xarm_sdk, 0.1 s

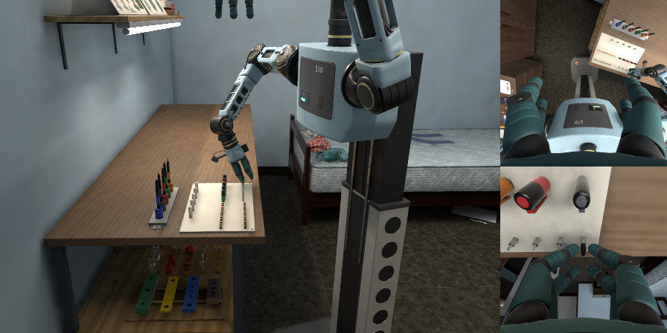R 184 -390 37, -39 12 -91, -30 -95 0, 11, tips 18 -14 131, 19 14 131, -19 14 131, -19 -14 131. L 348 17 620, 0 0 -100, 0 -100 0, 112, tips 19 66 131, 19 -66 131, -19 -66 131, -19 66 131. Base. Camera 635 983 614, -30 -89 -35, -95 32 0
right.set_servo_cartesian([183.6, -390.4, 37.0, -179.9, 24.0, -17.6])
right.set_gripper_position(86)
right.move_thumb(18.4, -13.5, 131.5)
right.move_index(18.6, 14.0, 131.0)
right.move_middle(-18.6, 13.9, 131.0)
right.move_ring(-18.6, -13.6, 131.1)
left.set_servo_cartesian([348.0, 17.1, 619.7, -179.9, 0.1, 0.0])
left.set_gripper_position(850)
left.move_thumb(18.6, 66.1, 131.0)
left.move_index(18.6, -66.1, 131.0)
left.move_middle(-18.6, -66.1, 131.0)
left.move_ring(-18.6, 66.1, 131.0)
base.move(0.0, 0.0, 0.0)

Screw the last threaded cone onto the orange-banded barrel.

right.set_gripper_position(18)
right.move_thumb(18.4, -7.6, 131.4)
right.move_index(18.6, 9.0, 131.0)
right.move_middle(-18.6, 8.9, 131.0)
right.move_ring(-18.6, -8.7, 131.1)
left.set_servo_cartesian([348.0, 17.2, 619.7, -179.9, 0.2, 0.0])
